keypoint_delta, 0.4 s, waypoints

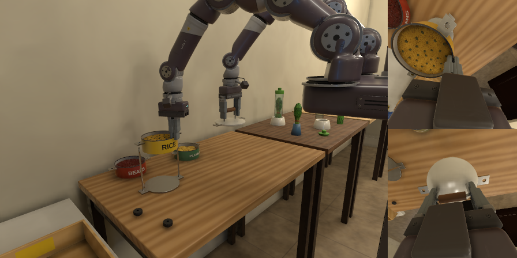R 150 213 1017, -1 100 1, 75 0 66, 77. L -75 241 814, -1 100 0, 95 1 -32, 4. Base. Camera 444, -1 26 97, 100 3 0

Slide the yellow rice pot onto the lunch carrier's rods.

R501499500507500506491500493 L499505503492500503501499500 B500500500
